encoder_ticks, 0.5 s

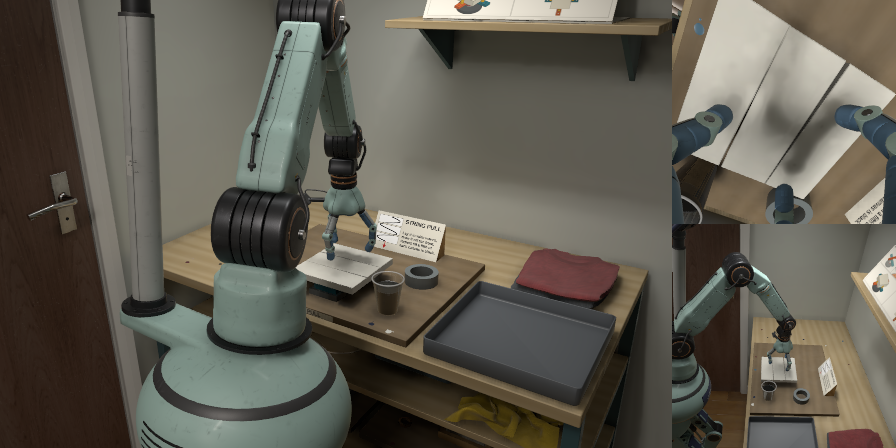R joints -19 28 112 -3 33 21, 422 153 913, 0 1 -100, 100 1 0, 94, tips 0 -55 147, 47 27 147, -47 28 147. Torso joints 295. Base. Camera -643 -587 1489, 75 54 -37, 58 -82 -2
1829,2366,3324,2008,2428,2291,94,0,-55,147,47,27,147,-47,28,147,295,0,0,2048

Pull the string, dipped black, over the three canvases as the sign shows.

1818,2311,3368,2007,2442,2302,139,0,-78,147,67,39,147,-67,39,147,295,0,0,2048
